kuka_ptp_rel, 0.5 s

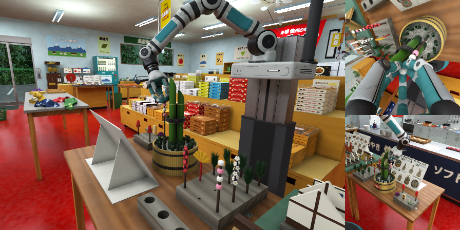R joints 30 52 84 28 68 110, 575 -172 1066, -6 54 -84, -92 -35 -16, 10, tips 0 -12 145, 12 -3 146, 8 11 146, -8 11 145, -12 -4 146. Torso joints 887. Base. Camera 1084 579 1190, -58 -78 -22, -80 59 2

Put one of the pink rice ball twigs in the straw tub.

PTP_REL {A1 0.02, A2 1.32, A3 -0.51, A4 0.16, A5 -0.71, A6 -0.43}
GRIP(17.1)
